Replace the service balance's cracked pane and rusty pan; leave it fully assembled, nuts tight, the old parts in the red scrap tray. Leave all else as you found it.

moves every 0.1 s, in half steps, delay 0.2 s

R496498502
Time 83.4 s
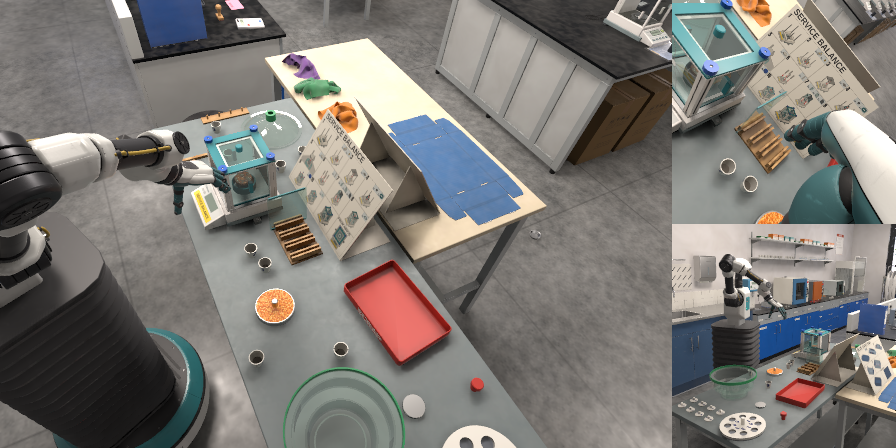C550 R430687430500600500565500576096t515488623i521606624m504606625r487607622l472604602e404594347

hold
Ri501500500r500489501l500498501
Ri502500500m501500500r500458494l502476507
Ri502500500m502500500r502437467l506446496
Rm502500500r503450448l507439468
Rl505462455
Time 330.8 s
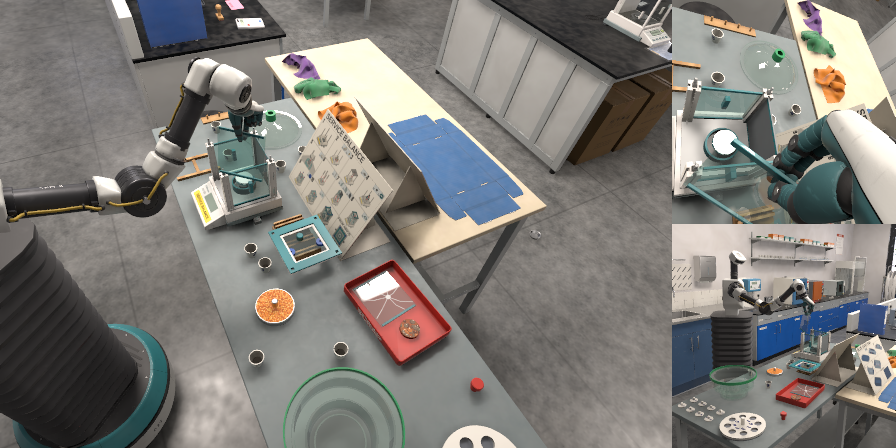C550 R448678482492599490519511598000t515541624i523553625m507552626r489543556l478542551e400675421

R435484564518566483500
R421508564522562481500t506546469m497473481
R411526558521560479500
R419536543508558486500
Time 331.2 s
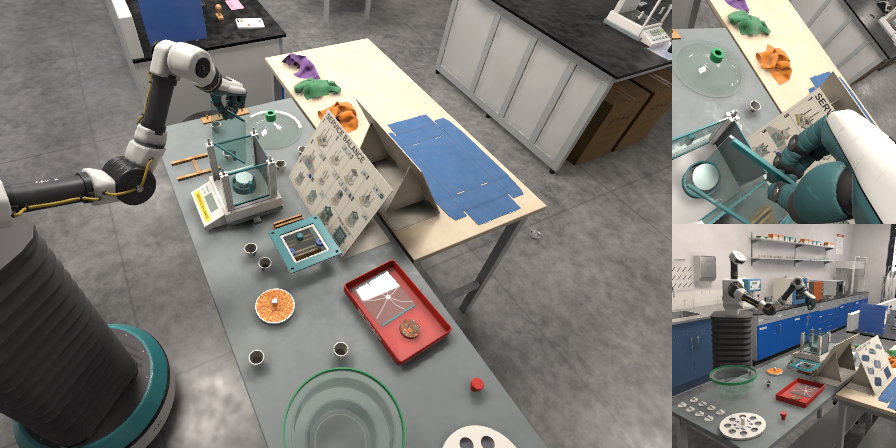C550 R437673495498600501560501580000t515541624i523553625m507552626r489543556l478542551e388679434

R436534524494554494500
R464520509491536500500
R485508502
hold
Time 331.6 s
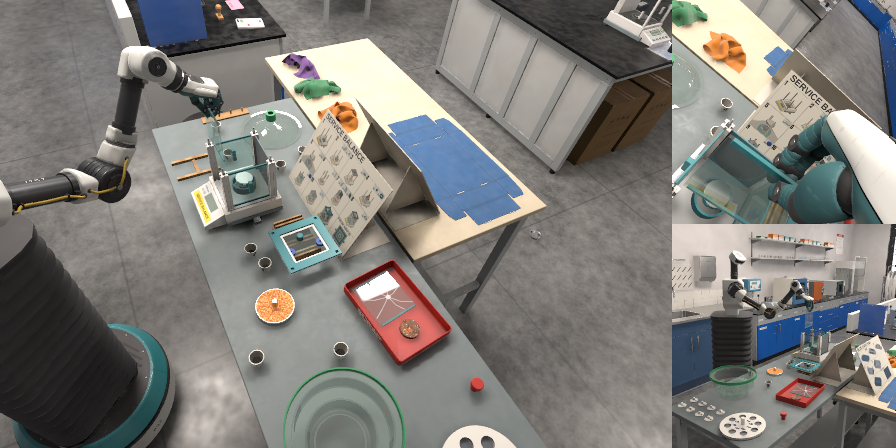C550 R423680503507600504585492552000t515541624i523553625m506552626r489543556l478542551e367690444

hold
hold
hold
hold
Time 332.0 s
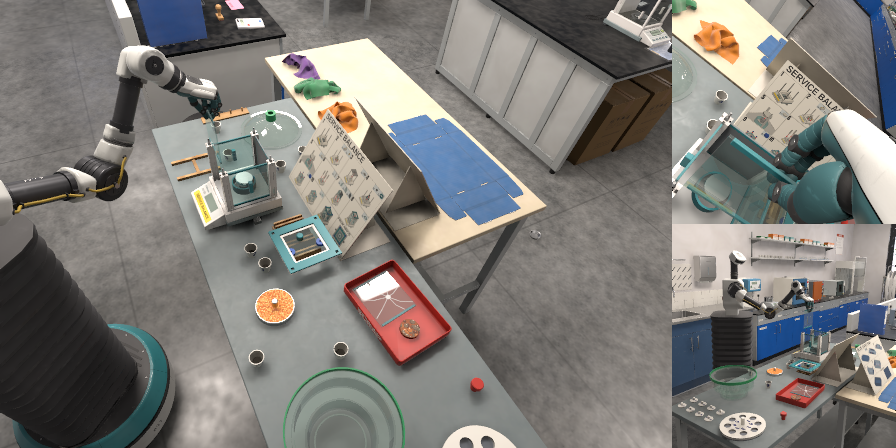C550 R423681503506600503587493550000t515541624i523553625m506552626r489543556l478542551e365690445

hold
hold
R496496497
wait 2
R496494500
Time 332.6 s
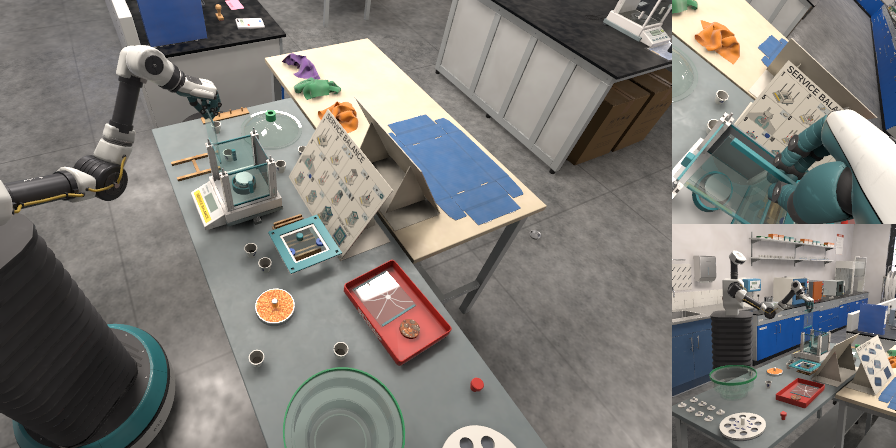C550 R422681503506600503586493550000t515541624i523553625m506552626r489543556l478542551e364690445

R495500498
R495512496502498499500
R496524493504498500500
R498528492508500502500
R499522494
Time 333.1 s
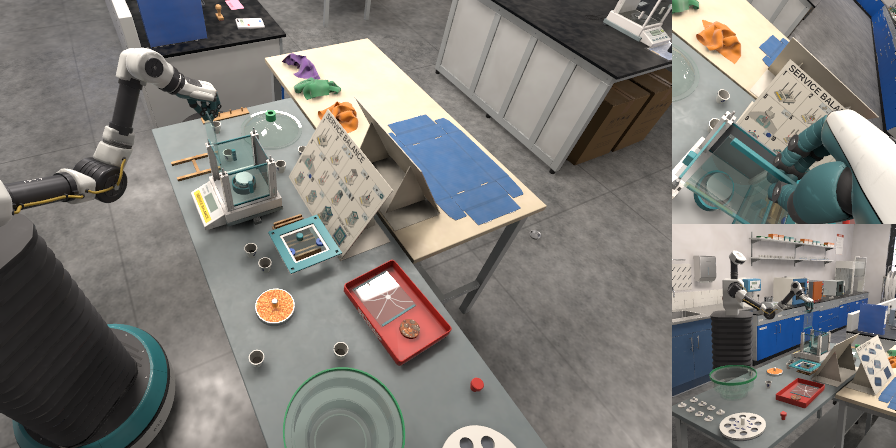C550 R422683503506600503586493550000t515541624i523553625m506552626r489543556l478542551e364692445

R500510496
R498498496502500499500t506545470
hold
hold
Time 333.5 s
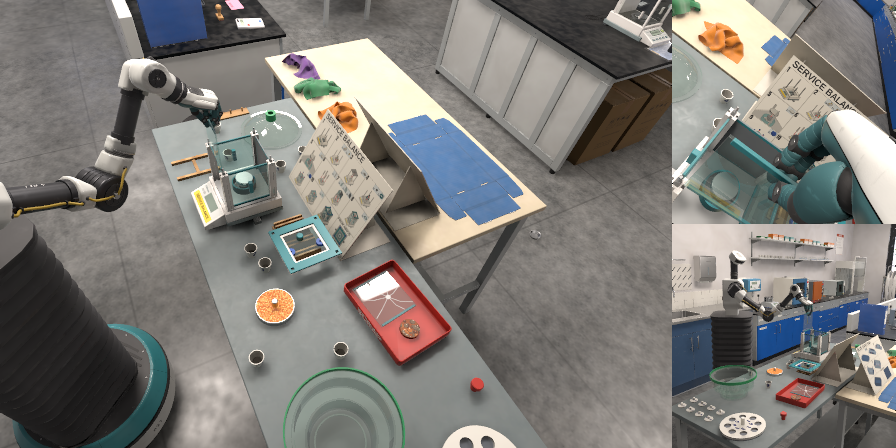C550 R422687502505600507586492550000t515541624i523553625m506552626r489543556l478542551e364696441

R497496499
R497496499
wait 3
R499494498
hold
hold
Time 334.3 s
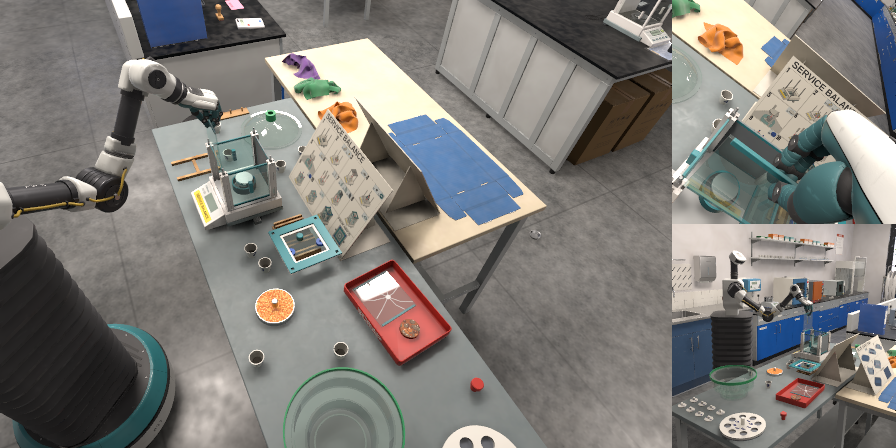C550 R422687502505600507586492550000t515541624i523553625m506552626r489543556l478542551e364696441

R496496497
hold
hold
R495496498501498502500
R495498498
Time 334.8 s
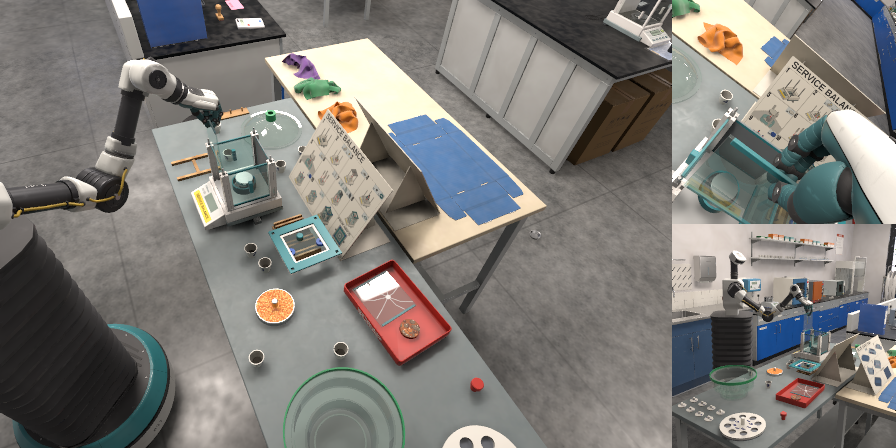C550 R423687502505600507586492550000t515541624i523553625m506552626r489543556l478542551e365696441

R495502498
R496506497
R498504496
R499500494
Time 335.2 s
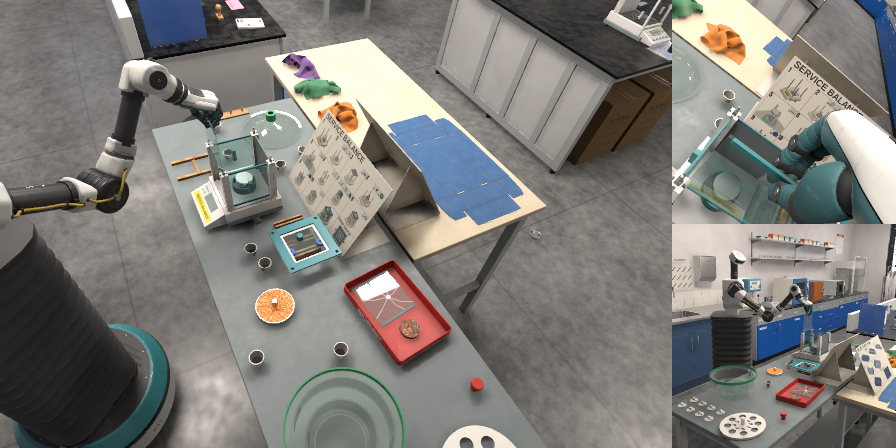C550 R422688502504600508586492551000t515541624i523553625m506552626r489543556l478542551e365697440

R498502496
R497506499
R494508506496500497500
R490506508494498497500
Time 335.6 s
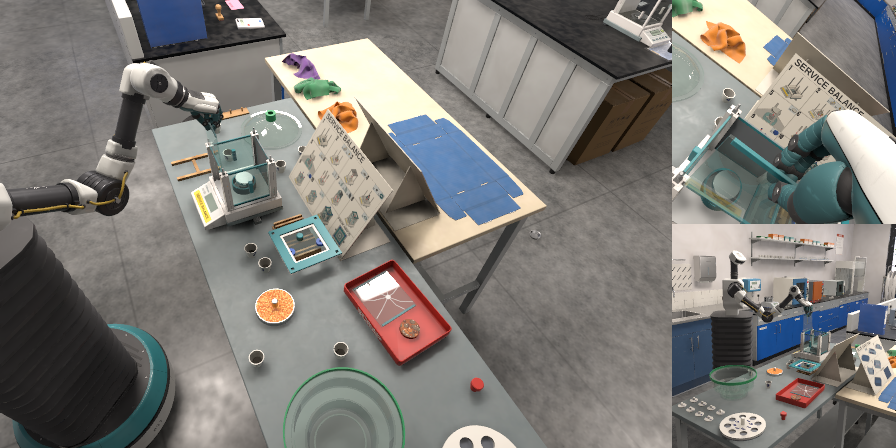C550 R423689501504600508586492551000t515541624i523553625m506552626r489543556l478542551e365698439

R490502508
R495498503499500498500
hold
hold
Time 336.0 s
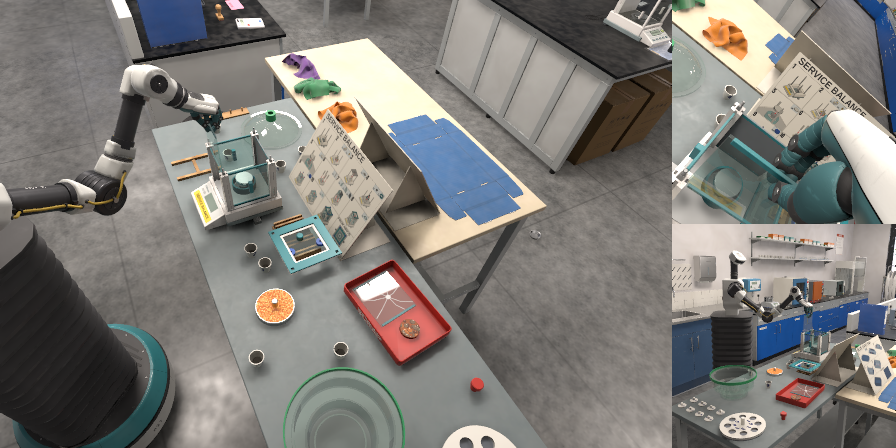C550 R422691503506600505585493552000t515541624i523553625m506552626r489543556l478542551e363698440

R496494497
hold
R496498500t505545471i495478488
R496516500
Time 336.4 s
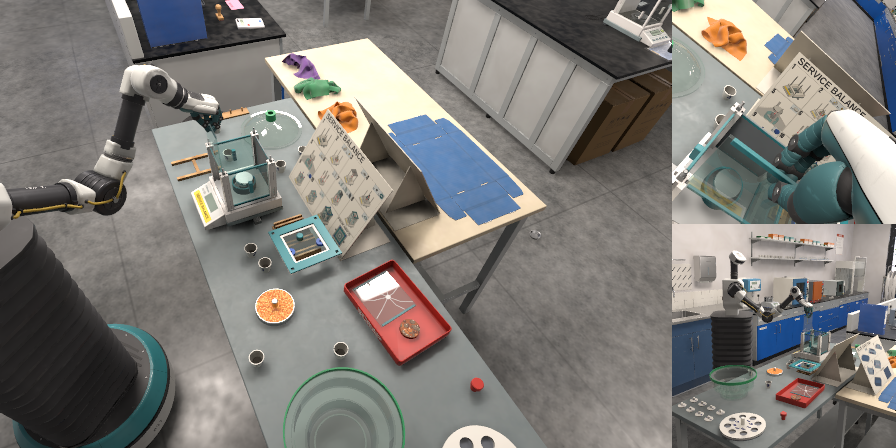C550 R422691503506600505586492551000t515541624i523553625m506552626r489543556l478542551e363698440

R496536502497500499500
R496554502t505545470i494480489
R496560502
R495568498
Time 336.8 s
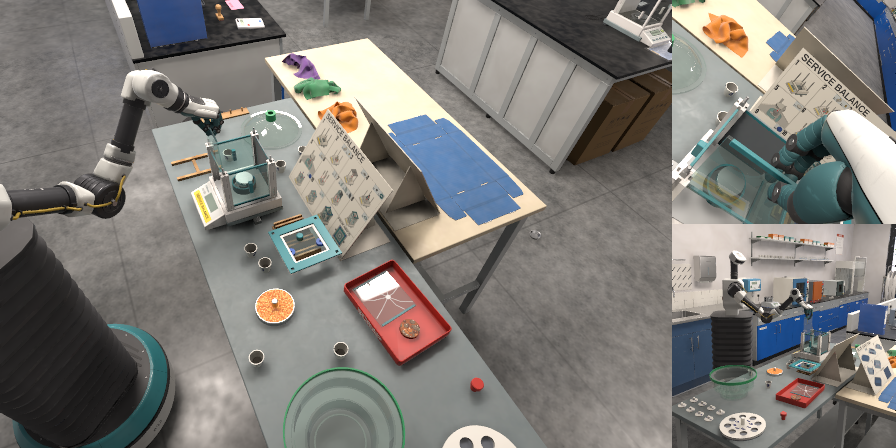C550 R422696503506600504586493551000t515541624i525553625m506552626r489543556l478542551e362700439

R496566497
R496566497
R497566499
R496564500
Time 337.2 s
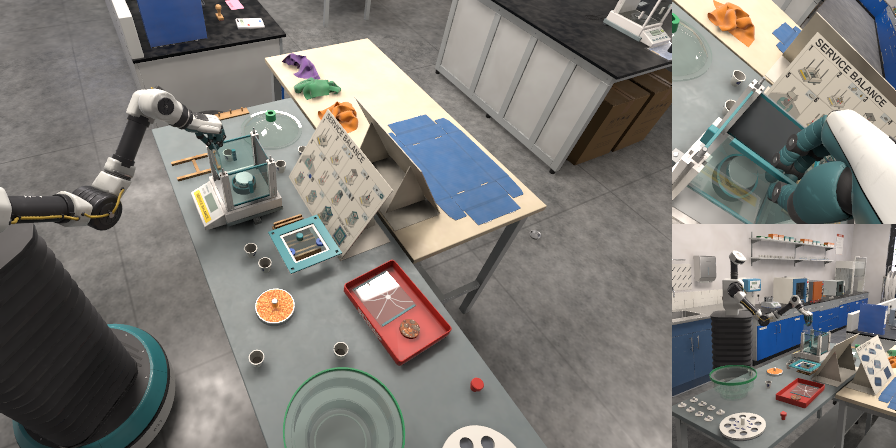C550 R422710503506600504586493551000t515541624i524553625m506552626r489543556l478542551e360706434

R496560500
R497544499
R497530499
R496512497
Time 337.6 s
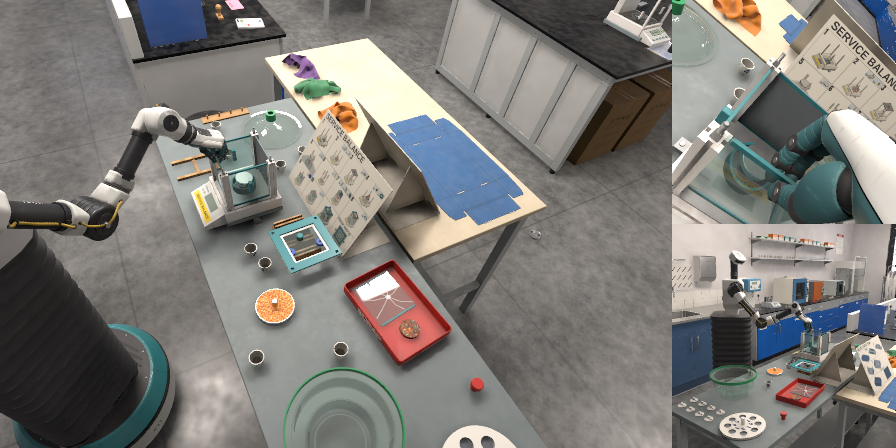C550 R422723503506600504586493551000t515541624i524553625m506552626r489543556l478542551e357711429

hold
hold
hold
R497500499t503536480i495484492m498479487
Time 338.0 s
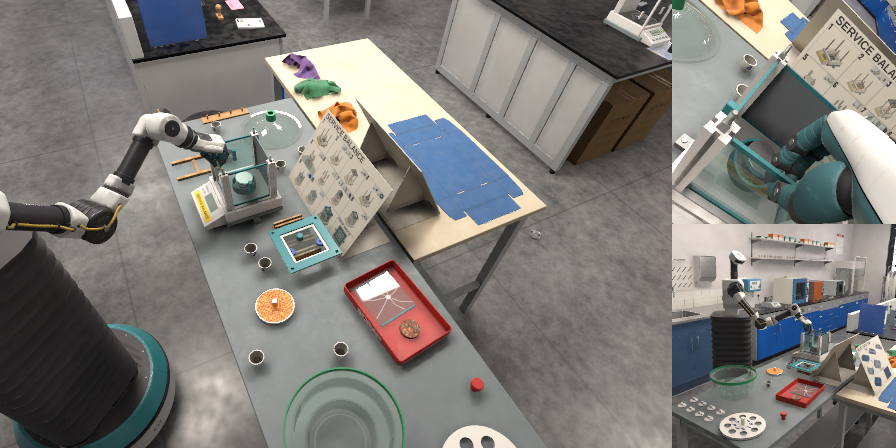C550 R422726503507600504586492551000t515541624i524553625m506552626r489543556l478542551e357712428

Rt500513495i498494498m499492496
Rt500499500i501501500m500501500
Rt501497500i504503500m500503500
Rt500496500i502505500m500505500
Rt500488499i501513500m500512499r500498503l501498503
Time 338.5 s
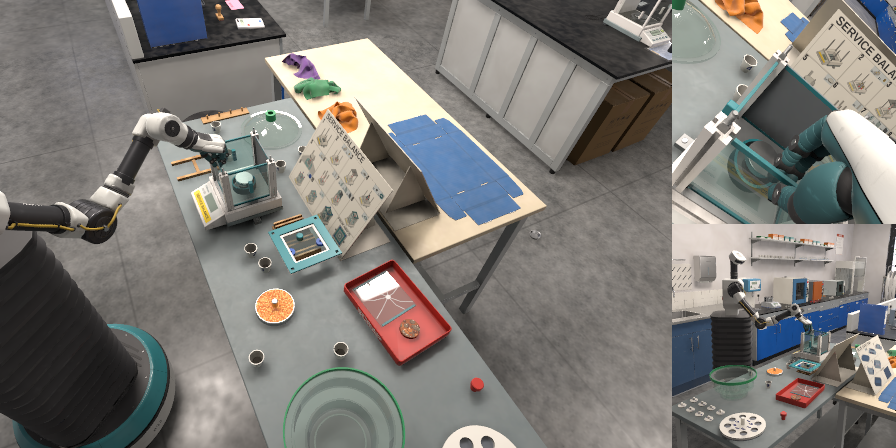C550 R422726503507600504586492551000t515540624i523554625m506553626r489543556l478542551e357712428

Ri500511500m500510499r500499503l500499503
Rt500494500i499504500m500506499r500498507l500499504
Rm500501500r500500504l500499502
Rr500500504l501498504
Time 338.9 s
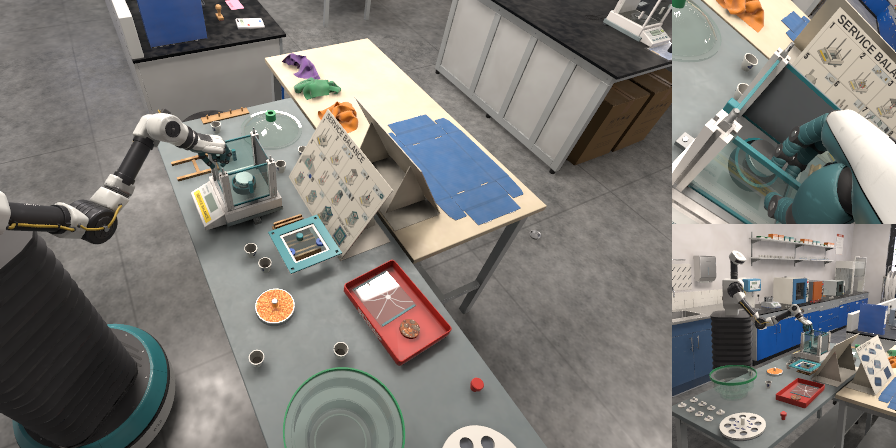C550 R422727503506600504586493551020t515530624i525566625m506564625r490542558l478541553e357712428

Rr500500502l501499504
Rr500500502l501499503
Rr500500502
Rl500500501
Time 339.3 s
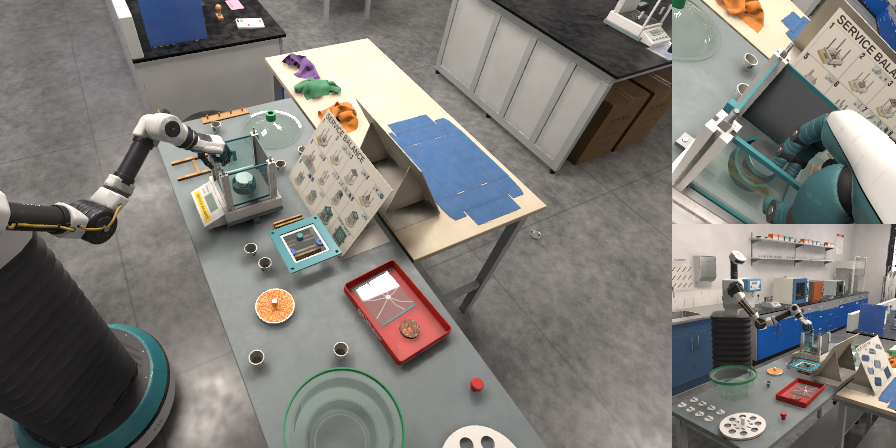C550 R422726503506600504586493551021t515529624i524565625m506565625r490541564l478539558e357712428

R497486499t500487500i500513500m500513500r500499501
R497470499t500475500i500525500m500525500
R497454499t500472500i500528500m500528500
R497446499l501500500
R497450499499508503500
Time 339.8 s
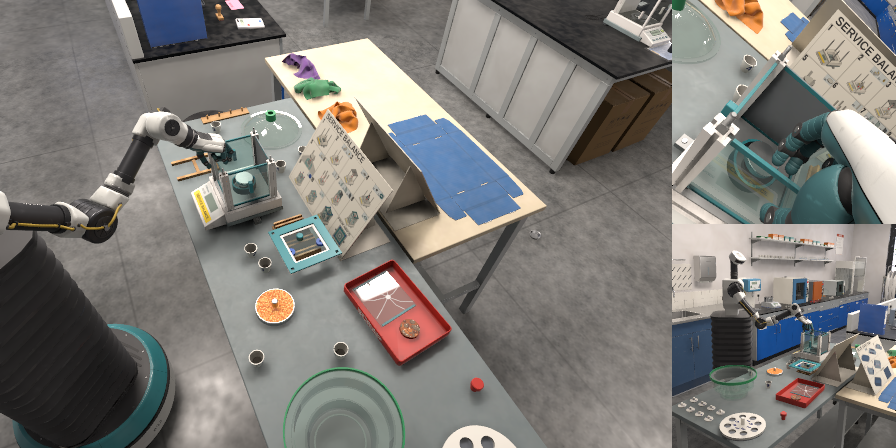C550 R422724503506600504586492551045t515517625i524577625m506577625r490540566l478539559e357712428

R500460500499522507500
R498472501497536515500
R500480500497546520500
R500484500495552521500
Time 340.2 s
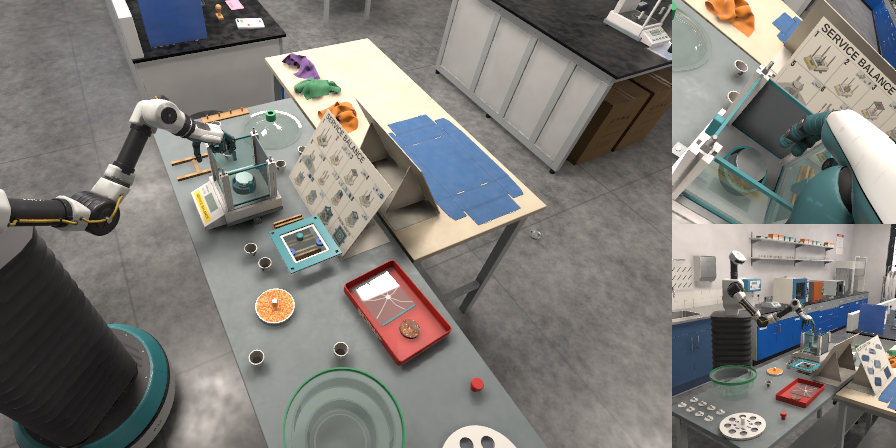C550 R422716503504600504589494546082t515498624i524595625m506595625r490540566l479539560e358708433

R500486500495556521500
R498486501495554521500
R497486499495556521500
R499488498495544516500
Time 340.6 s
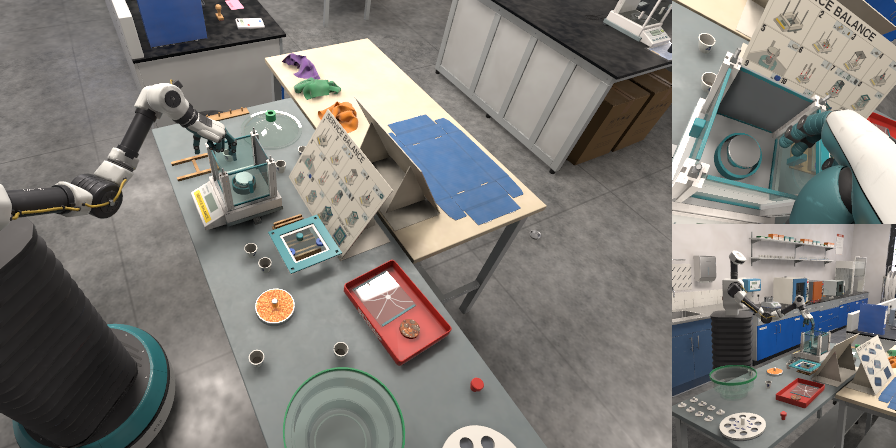C550 R422713503491600502599508514082t515498624i524595625m506595625r490540566l479539559e360699440

R499490498498524508500
hold
R496496497500500500500
hold
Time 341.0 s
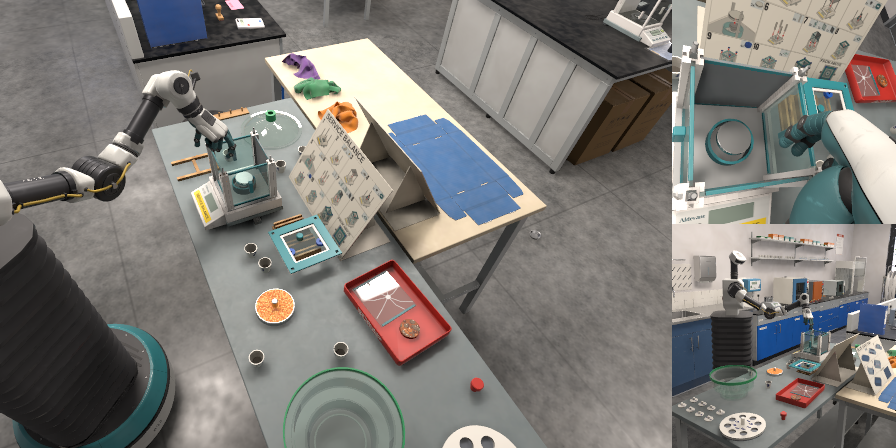C550 R422712504481598503597519485082t515498624i524595625m506595625r490540566l479539559e363691446

hold
B506502496
B515504490
B526506483
B533508478
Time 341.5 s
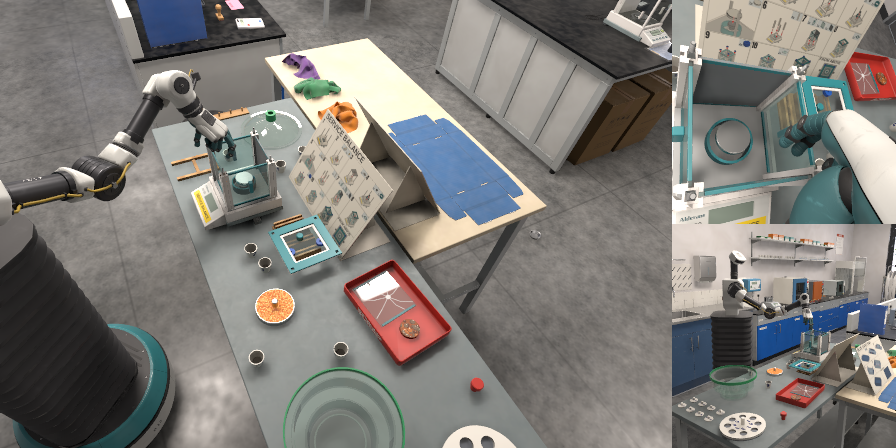C550 R422711503481598503597519484082t515498624i524595625m506595625r490540566l479539559e363691446

B537509475
B535509476
B530507480
B521505486
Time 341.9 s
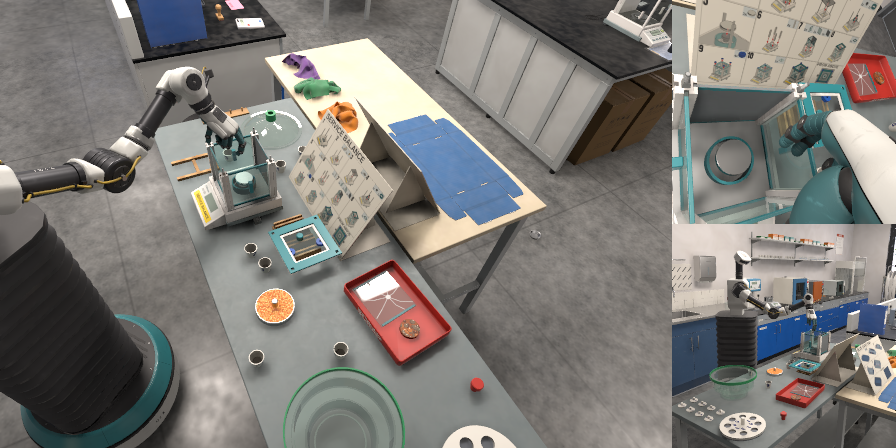C550 R431712510481598504596519478082t515498624i524595625m506595625r490540566l479539559e370691457

B510502493
hold
hold
hold
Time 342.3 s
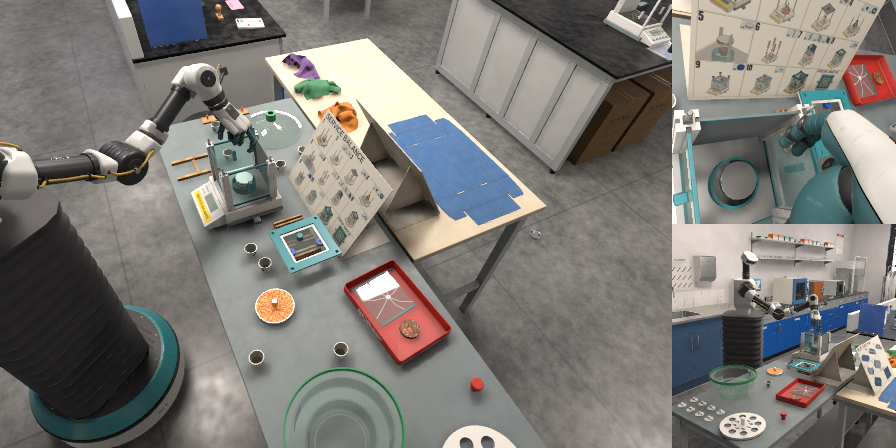C550 R437712512481598505595519475082t515498624i524595625m506595625r490540566l479539559e372692460

hold
hold
hold
hold
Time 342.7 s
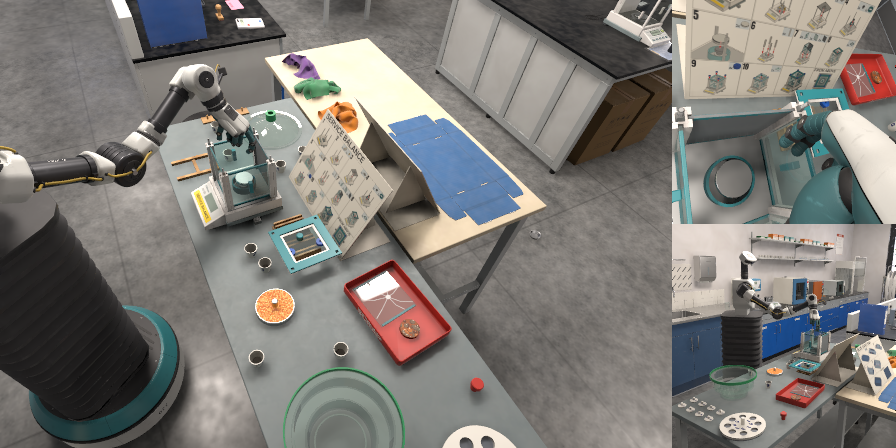C550 R436711511481598505595519474082t515498624i524595625m506595625r490540566l479539559e372691460

hold
R496522497
R497550499
R500572500
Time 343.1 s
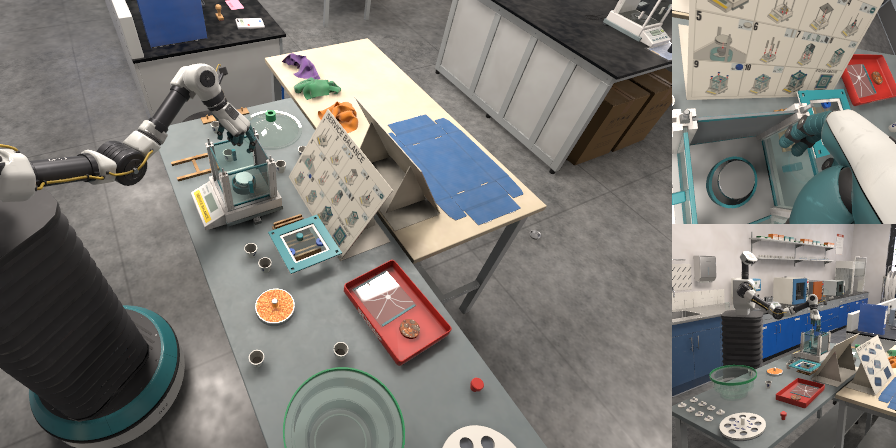C550 R437712512481598505595519475082t515498624i524595625m506595625r490540566l479539559e372692460

R501570502
R500568500
R499570498
R499570498
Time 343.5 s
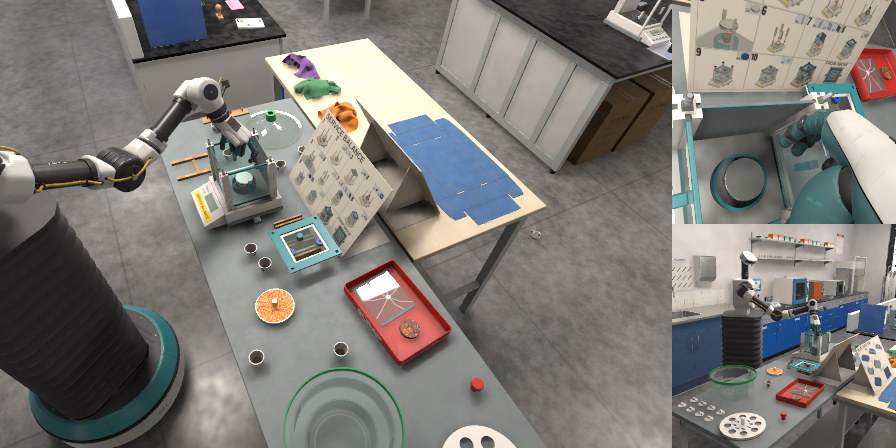C550 R437724512481598505595519475082t515498624i524595625m506595625r490540566l479539559e371695458

R500566500
R500554500
R499544498
R497530499
